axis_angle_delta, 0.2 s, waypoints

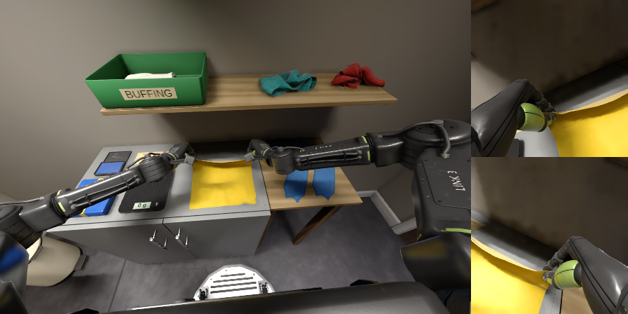R 542 -95 882, 27 32 -91, 96 2 29, 0, tips 12 38 125, 17 50 125, 6 45 63, -10 43 56, -22 42 51. L 550 132 882, 29 -31 -90, -95 0 -31, 0, tips 14 -42 124, 16 -52 126, 6 -45 63, -10 -43 56, -22 -42 51. Base. Camera 102 -6 1381, 66 -5 -75, -8 -100 0

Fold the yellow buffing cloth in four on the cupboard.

right position: 1.9 0.0 -1.2; rotation: -0.09 -1.00 0.00 1.4; thumb: 0.4 1.6 -0.5; index: 0.2 -1.3 -0.5; middle: 0.0 0.0 0.1; ring: 0.0 0.0 0.0; little: 0.1 -0.1 0.0
left position: 1.9 0.0 -1.2; rotation: -0.05 -0.98 0.17 0.7; thumb: 0.2 -1.3 -0.4; index: 0.2 1.5 -0.6; middle: 0.0 0.0 0.0; ring: 0.0 0.0 0.0; little: 0.0 0.0 0.0
base: 0.0 0.0 0.0
